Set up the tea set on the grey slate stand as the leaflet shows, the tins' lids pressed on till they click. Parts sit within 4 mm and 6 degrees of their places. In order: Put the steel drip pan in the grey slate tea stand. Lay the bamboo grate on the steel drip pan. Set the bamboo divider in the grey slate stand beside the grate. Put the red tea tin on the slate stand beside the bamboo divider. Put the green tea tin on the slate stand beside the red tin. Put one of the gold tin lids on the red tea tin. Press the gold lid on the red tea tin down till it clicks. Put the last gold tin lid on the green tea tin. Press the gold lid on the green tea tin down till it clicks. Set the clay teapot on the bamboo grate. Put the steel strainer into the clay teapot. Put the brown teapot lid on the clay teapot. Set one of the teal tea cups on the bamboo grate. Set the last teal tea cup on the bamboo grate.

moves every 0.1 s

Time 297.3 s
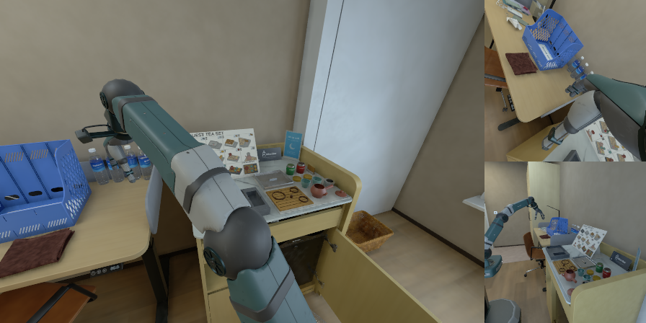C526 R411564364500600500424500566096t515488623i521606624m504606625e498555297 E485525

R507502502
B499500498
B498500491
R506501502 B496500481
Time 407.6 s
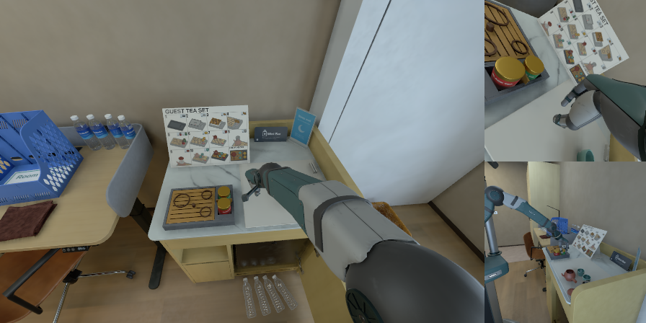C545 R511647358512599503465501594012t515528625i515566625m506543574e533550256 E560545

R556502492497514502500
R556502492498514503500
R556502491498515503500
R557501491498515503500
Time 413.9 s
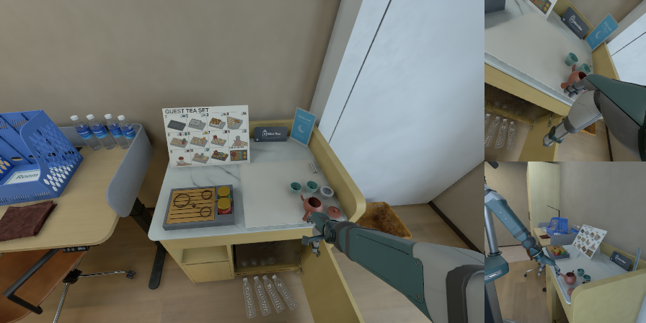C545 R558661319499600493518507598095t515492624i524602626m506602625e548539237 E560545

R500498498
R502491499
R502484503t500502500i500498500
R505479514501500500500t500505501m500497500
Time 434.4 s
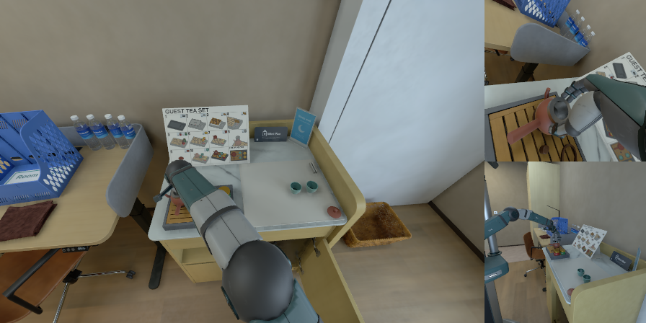C545 R431649358502600502439499579061t514508624i524584626m506584625e501574266 E560545

R502497500
R506489499
R515484499500502500500t500509500i500492500m500492500
R530489497500504500500t500513500i500488500m500488500
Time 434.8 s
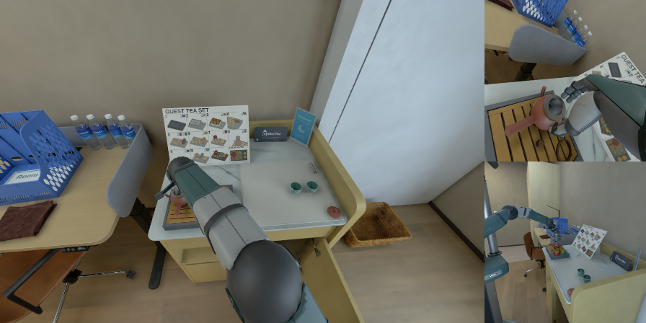C545 R436644358501600503441499580054t515512624i524581626m506581626e503571265 E560545

R544497497500505500500t500512500i500488500m500488500
R553502497499507500500t500511500i500489500m500489500
R557503496499508500500t500503500i500494500m500495500
R558503496499508500500t500503500i500496500m500496500
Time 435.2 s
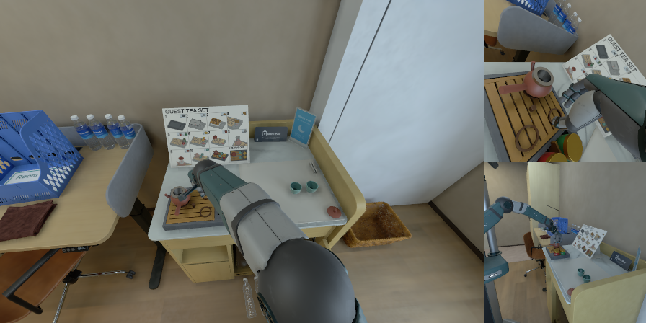C545 R457645356501600502449499586031t515523624i524568626m506569626e512560261 E560545

R559503497500508499500t500500499m500499500
R559503497500508499500t500504499i500497499m500497499
R559504497499509500500t500501500i500499500m500499500
R559504497499510500500t500505499i499497499m500497499
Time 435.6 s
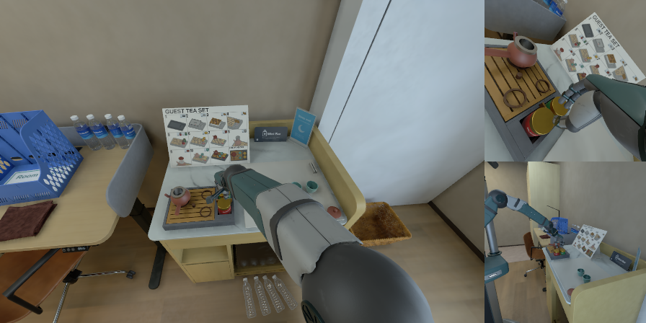C545 R481647355502600502461499592026t515525624i524566625m506567625e522553257 E560545

R559503497500510500500t501509498i499496499m500496498
R559503497500509499500t500501500i500501500m500501500
R559503497499510499500t500498501
R559503497499510500500
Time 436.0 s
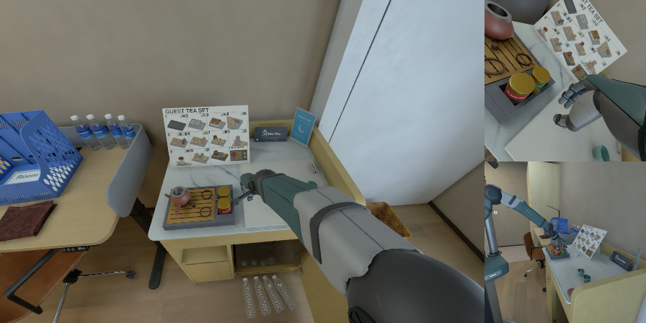C545 R504648353502600501474499597024t515528624i524566625m506567625e531548254 E560545

R560503497500511500500
R560503497500511500500
R560504497500511500500
R560504497500511499500
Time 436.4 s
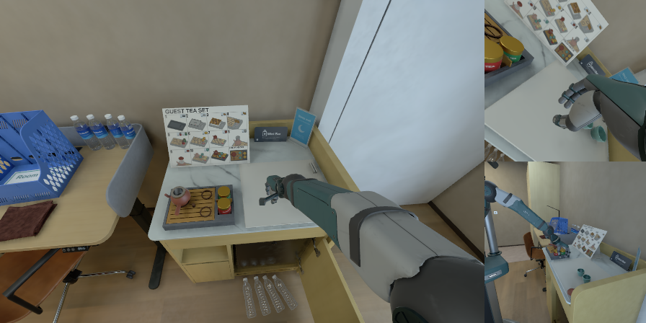C545 R528650351502600501490499599026t515527624i524567625m506567625e538546251 E560545

R560503496500511499500
R560503496499511500500
R560503496499512500500
R560504497500512500500
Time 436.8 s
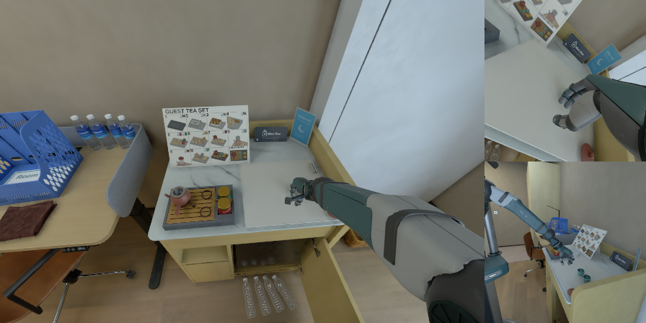C545 R551651350502600500506500600026t515527624i524567625m506567625e546546250 E560545

R560504496500511500500
R560503496500511499500
R559503496500511500500
R557503496500511500500
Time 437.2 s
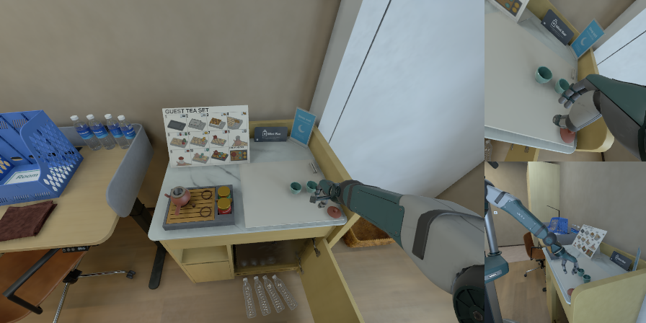C545 R575653348502600499523500597026t515527624i524567625m506567625e553547251 E560545

R553504496500510500500
R545506496500508499500
R534509497500506499500
R521512498
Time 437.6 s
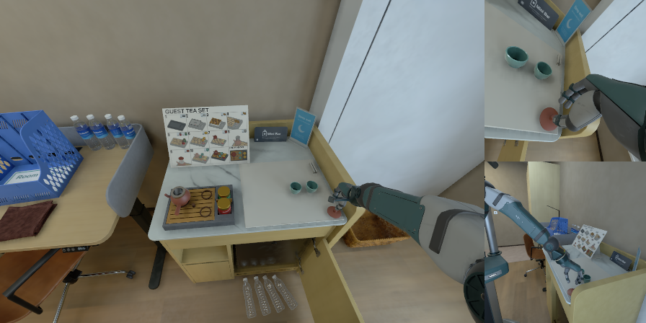C545 R591656347502600499533500595026t515527624i524567625m506567625e559549253 E560545

R510514499500502500500
R504509499
hold
hold
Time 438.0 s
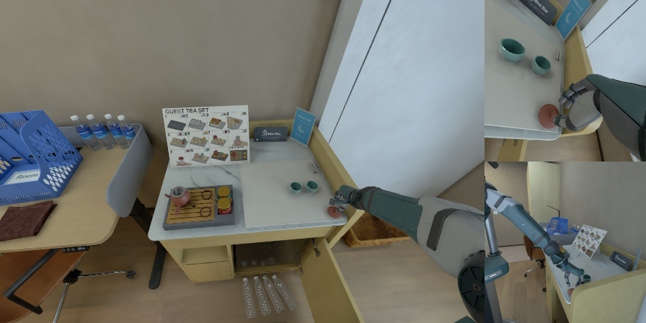C545 R592659347502600499534500594026t515527624i524567625m506567625e561551255 E560545

hold
R500508499
R499516499
R500519499
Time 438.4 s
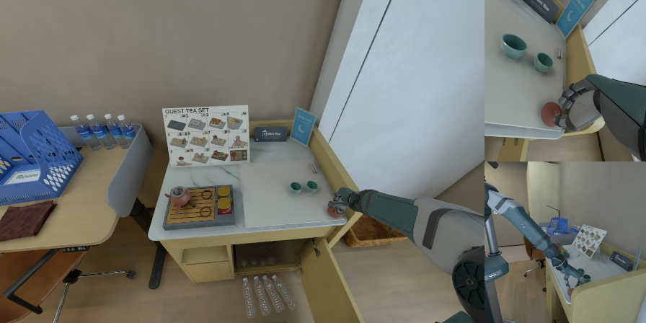C545 R592663347502600499534500594026t515527624i524567625m506567625e561552256 E560545

R500515500t500505500i500496500m500495500
R500508500
R500504500i500495500
Rt500504500i500495500m500495500
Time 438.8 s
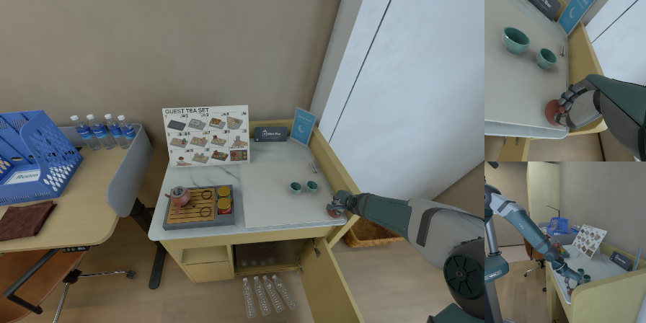C545 R592666347502600499534500594017t515531624i524563625m506563625e562554258 E560545

Rt500503500i500495500m500495500
Rt500503500i500495500
Rt500499500i500495500m500495500
Ri500495500m500495500
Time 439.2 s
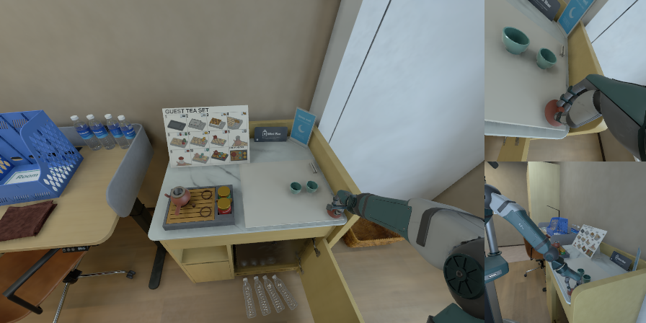C545 R593666347502600499534500594010t515532624i524557626m506558625e562554258 E560545

Ri500495500m500495500
Ri500494500m500495500
Rt500501500i500496500m500497500
Rt500506499i499498499m500500499
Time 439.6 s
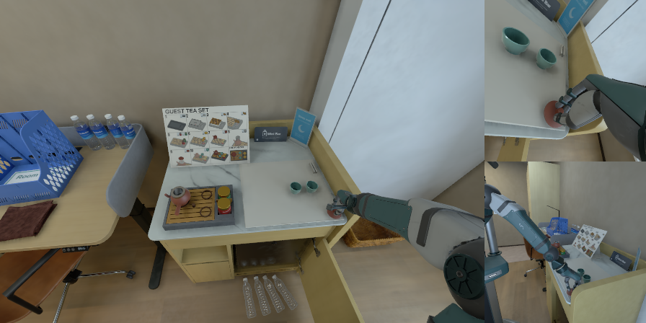C545 R593666347502600499534500594008t515530625i525553626m506552625e562554258 E560545

Rt501511498i498498498m500500499
Rt501513497i498496498m500498498
Rt501511497i499495498m500497498
R498500500500499500500t501511497i499492498m500495498
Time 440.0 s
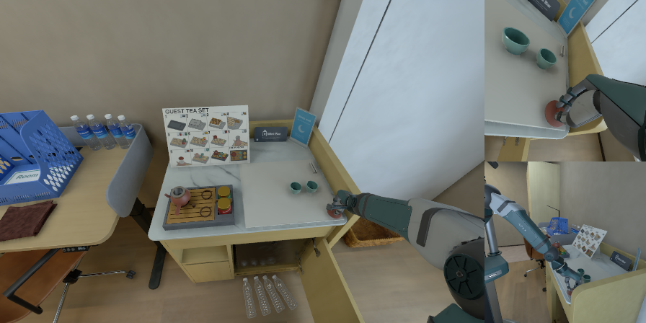C545 R592666347502600499534500594005t515534624i524554626m506553624e562554258 E560545

R490499501500498500500
R479497502500496500500
R466493502500493500500
R456490503500491500500
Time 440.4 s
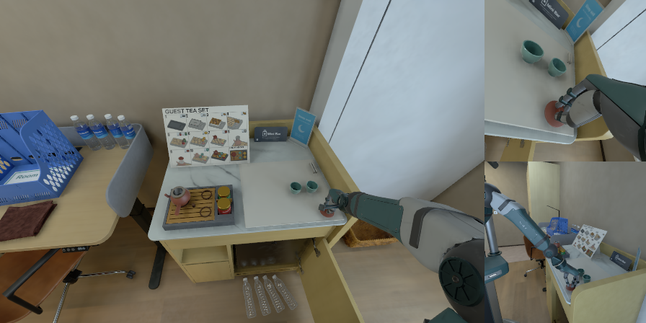C545 R582664347502600499527500596005t515533624i525553626m506553625e559552257 E560545

R449489503500490500500
R445489504500490500500
R443489504500489500500
R443489504500489500500
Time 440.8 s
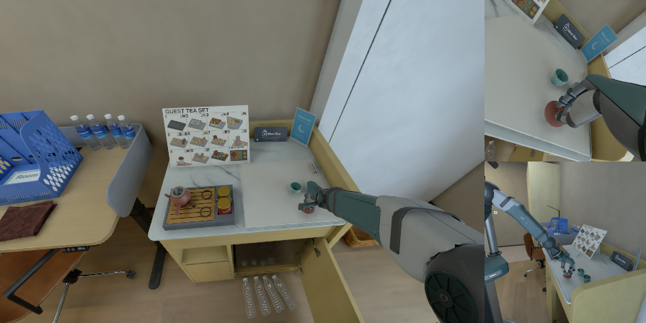C545 R560660349503600500511500599005t515533624i525553626m506553625e551549255 E560545

R443489504500489501500
R442489504500489501500
R442488504500489501500t503511497i498493497
R442488504500489500500
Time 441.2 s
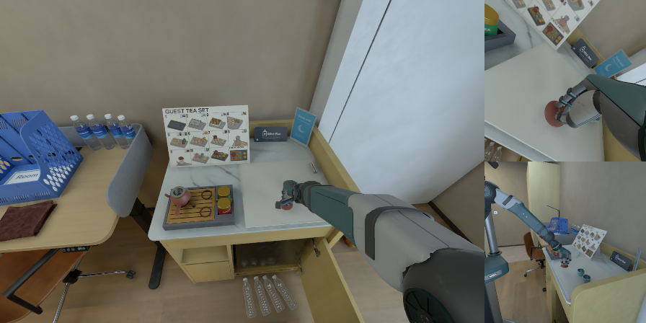C545 R538655351502600500496500600005t515533624i525553626m506553625e543547253 E560545

R442489504500489500500
R442490504500489501500
R442489504500490501500
R442489503500490501500
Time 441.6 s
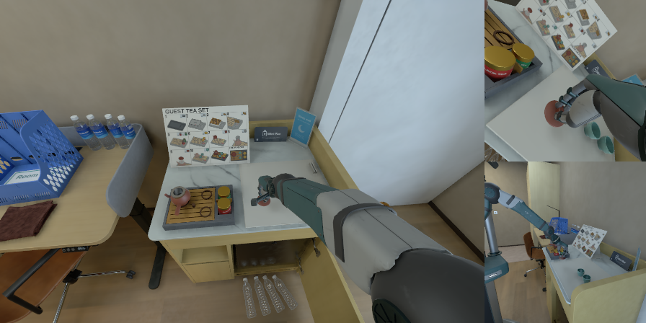C545 R515651353502600500481500598005t516533624i525553626m506552625e536548253 E560545

R442489503500490500500t502510497m500497499
R443489503500490500500t502509498i498494498
R443489503500490500500t502507498m500498499
R443488503500490500500
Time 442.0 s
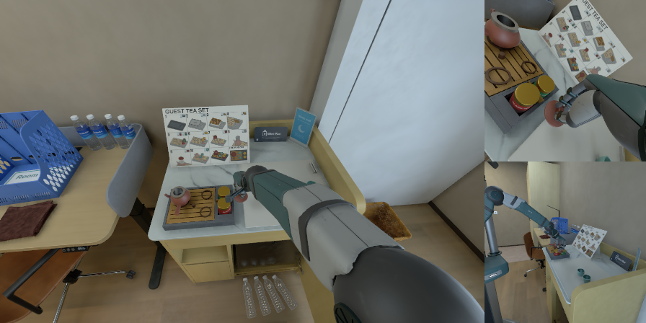C545 R492646354502600500466501594005t516533625i525553626m506553625e528550255 E560545

R442488503500491501500
R442489503500491501500t501508498
R443489503501491501500
R443489503501492501500
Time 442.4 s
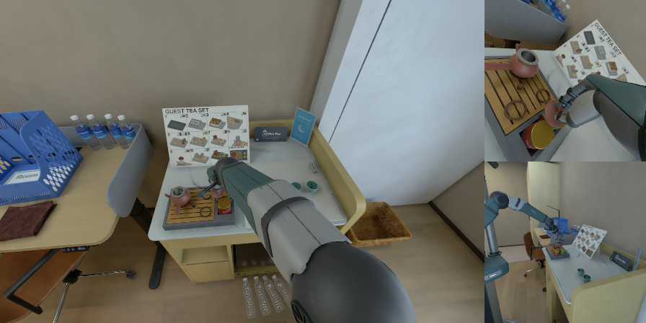C545 R469641356502600501455500589005t516533625i525553626m506553625e520554258 E560545

R443490503500492501500
R443491503500492500500
R446492502500493500500
R449493502500494500500
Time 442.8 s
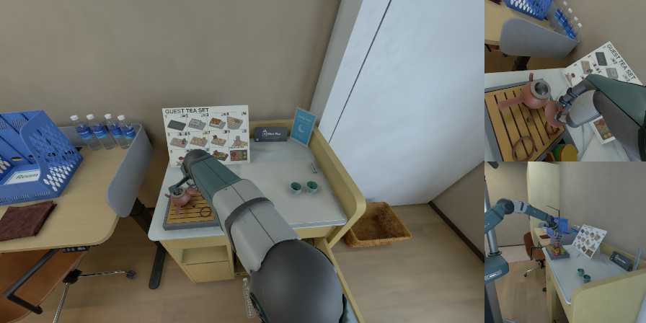C545 R446638358502600500446501584005t516533625i525553626m506553625e510562262 E560545

R456495502501495501500
R463499502501495501500
R474504500
R484507500500498500500
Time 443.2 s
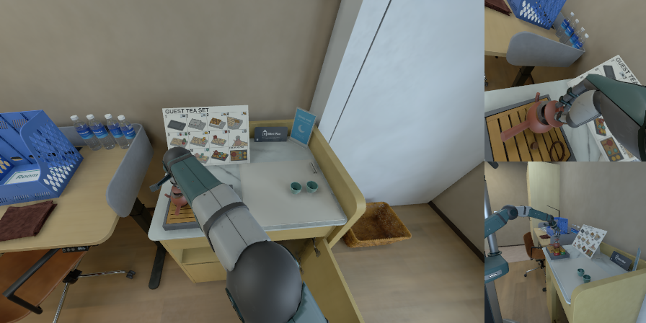C545 R433638359502600501441500581005t516533625i525553626m506553625e503571265 E560545

R492506500
hold
hold
hold
R500501499
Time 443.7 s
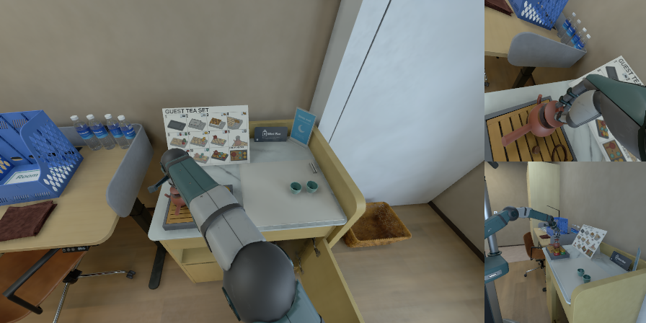C545 R431639359502600501440500580005t516533625i525553626m506553625e501573266 E560545

R501503499501501501500
R501505499501501502500
R501505499500502502500
R501505499500501501500
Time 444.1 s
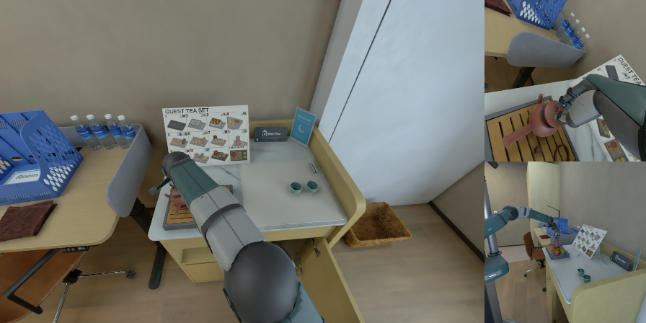C545 R431641359500600502442499581005t516533625i525553626m506553625e501572266 E560545

R500505500
R500505500
R500506500t502506498i498496498m500499499
Rt501502500i499499500m500499500
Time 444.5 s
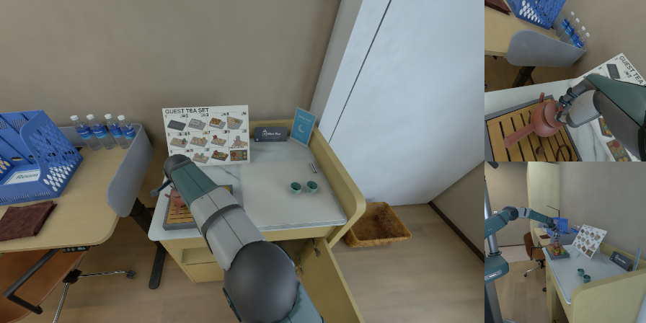C545 R431643359499600502442498581005t516533625i525553626m506553625e501573266 E560545

R500500500t500499500i500501500m500501500
Rt500496500i500503500m500504500
Rt500495500i500506500m500507500
Rt500492499i500514499m500513500
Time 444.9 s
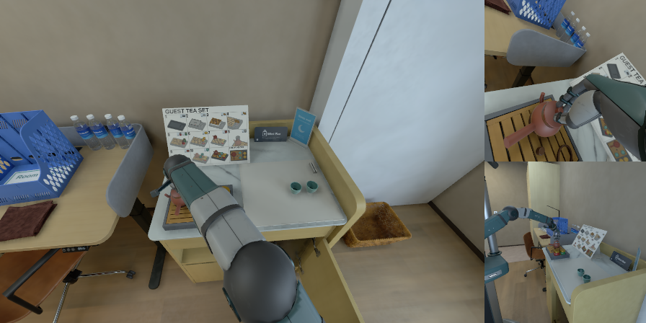C545 R431644359499600502442498581012t516530625i524556626m507556625e501573266 E560545

Rt500496499i500510499m500509500
Rt499501499i499505499
R502499500t499503500
R509495501500501500500
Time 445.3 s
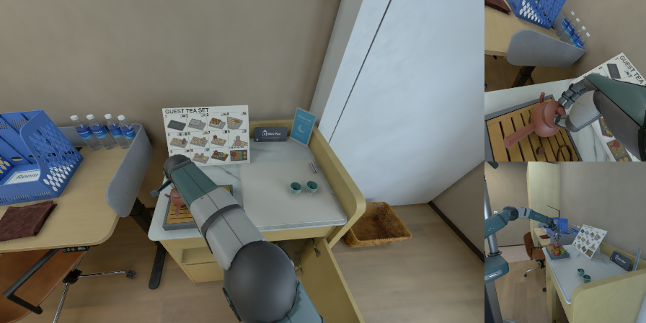C545 R431643359500600502442498581023t515527624i524566625m507565625e502573266 E560545

R519491502500503500500
R532492504500504500500
R543498505500506500500t500492500i500508500m500508500
R551502507500507500500t500480500i500520500m500520500
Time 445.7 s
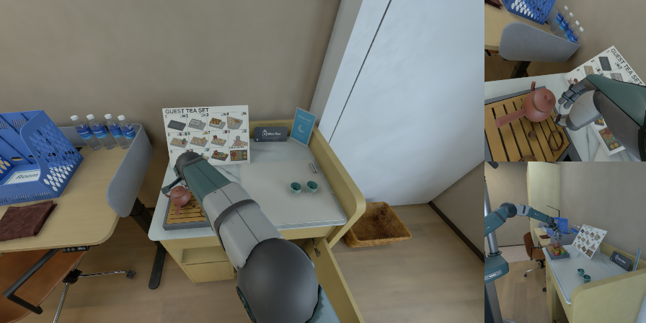C545 R441641360500600502445498584022t515528624i524565625m507565625e507566264 E560545

R555504508499508500500
R556506508499508499500m500513500
R556507508500508499500
R556508508500508500500
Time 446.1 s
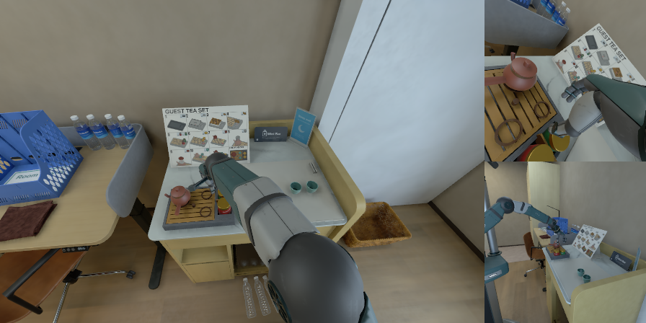C545 R466644363500600502457499590061t515509624i524585625m507585625e517560263 E560545

R556508508500509500500
R556507508499509500500
R557508508499509499500
R557508509500509499500
